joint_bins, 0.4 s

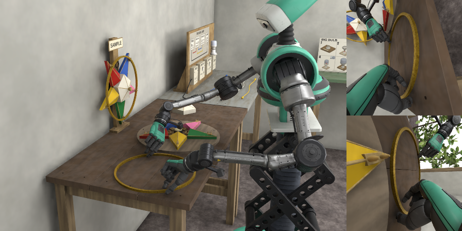R joints 53 10 -60 58 85 -45 -108, 580 84 15, 57 26 -78, -42 91 -1, 14, tips 15 26 124, 15 67 125, 6 43 74, -10 40 66, -22 39 60. L joints -18 36 15 109 66 -47 -89, 442 374 17, 56 27 -79, -43 90 1, 14, tips 15 -26 125, 16 -67 125, 6 -43 74, -10 -40 66, -22 -39 60. Torso joints 297. Base. Camera 215 1582 720, 16 -93 -33, -99 -17 0

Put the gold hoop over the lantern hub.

128 126 129 125 128 128 126 37 128 128 128 128 128 128 128 128 128 128 128 128 128 128 128 129 128 127 126 128 129 127 38 128 128 128 128 128 128 128 128 128 128 128 128 128 128 128 128 128 128 128
